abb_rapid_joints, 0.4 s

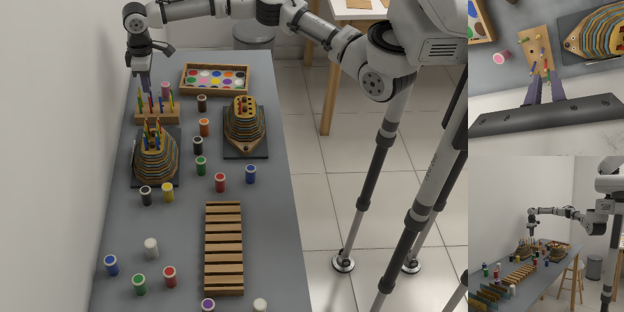R joints 51 98 -99 62 101 -87 10, 850 -234 143, 0 -1 -100, 1 100 -1, 17. Torso joints 656. Base. Camera 642 919 1032, -3 -69 -72, -100 4 0
MoveAbsJ [51.3,98.1,-98.6,61.8,100.7,-86.6,9.9], vmax, fine, tool0;
g_MoveTo 17.3;
Set_torso [655.9];
Set_base [0.0,0.0,0.0];

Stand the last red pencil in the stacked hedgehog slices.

MoveAbsJ [52.1,96.6,-98.7,62.7,99.8,-84.9,10.2], vmax, fine, tool0;
Set_base [0.0,-0.2,0.0];
